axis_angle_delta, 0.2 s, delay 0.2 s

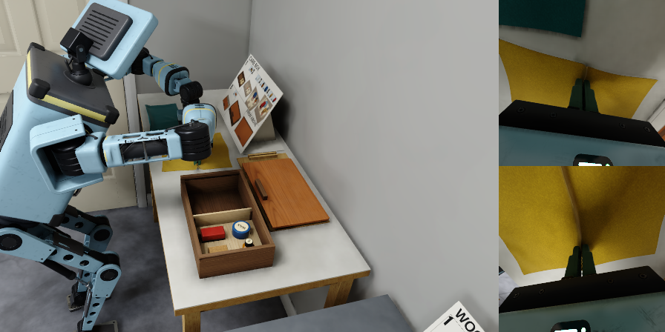R 495 -70 13, -1 0 -100, 98 -18 -1, 4. L 532 111 13, 0 0 -100, 98 -18 0, 2. Base. Camera 85 -1303 920, 38 73 -58, 91 -41 7

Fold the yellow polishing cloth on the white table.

right position: 0.0 -0.1 0.2; rotation: -0.16 0.99 -0.01 0.3; gripper: 0.6
left position: 0.0 0.0 0.3; rotation: 0.31 0.91 -0.29 0.3; gripper: 0.0
base: 0.0 0.0 0.0
